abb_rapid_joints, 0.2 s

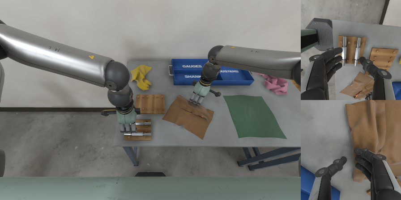R joints 90 37 -113 79 -68 6 -13, 579 -280 35, -3 1 -100, -83 56 4, 20, tips 0 -20 145, 23 16 146, 0 18 146, -23 18 146. L joints 103 25 -112 129 -71 -5 12, 390 92 120, 7 0 -100, 100 1 7, 43, tips 0 31 145, 23 -30 147, 0 -30 147, -23 -30 147. Torso joints 812. Base. Head 0 54. Camera 129 -1 668, 58 0 -81, 0 -100 0
T_ROB_R: MoveAbsJ [90.1,37.3,-113.4,79.1,-67.8,6.0,-13.1], vmax, fine, tool0;
T_ROB_R: g_MoveTo 20.0;
T_ROB_R: Set_thumb [0.0,-19.6,144.8];
T_ROB_R: Set_index [23.0,15.9,145.7];
T_ROB_R: Set_middle [0.0,18.1,146.4];
T_ROB_R: Set_ring [-23.0,18.0,146.4];
T_ROB_L: MoveAbsJ [102.5,25.1,-111.6,128.6,-71.1,-5.4,11.7], vmax, fine, tool0;
T_ROB_L: g_MoveTo 43.0;
T_ROB_L: Set_thumb [0.0,31.0,145.3];
T_ROB_L: Set_index [23.0,-29.5,147.0];
T_ROB_L: Set_middle [0.0,-29.7,146.7];
T_ROB_L: Set_ring [-23.0,-29.7,146.8];
Set_torso [811.8];
Set_base [0.0,0.0,0.0];
Set_head [0.0,54.4];

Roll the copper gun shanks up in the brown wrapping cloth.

T_ROB_R: MoveAbsJ [89.8,37.8,-113.2,80.8,-67.7,5.3,-11.9], vmax, fine, tool0;
T_ROB_R: g_MoveTo 20.4;
T_ROB_R: Set_thumb [0.0,-19.9,144.3];
T_ROB_R: Set_index [23.0,23.7,148.4];
T_ROB_R: Set_middle [0.0,17.8,145.9];
T_ROB_R: Set_ring [-23.0,18.3,146.4];
T_ROB_L: g_MoveTo 43.2;
T_ROB_L: Set_thumb [0.0,31.0,145.2];
T_ROB_L: Set_index [23.0,-29.7,146.9];
T_ROB_L: Set_middle [0.0,-29.7,146.6];
T_ROB_L: Set_ring [-23.0,-29.5,146.7];
Set_base [0.0,0.2,0.0];
Set_head [-0.2,54.4];
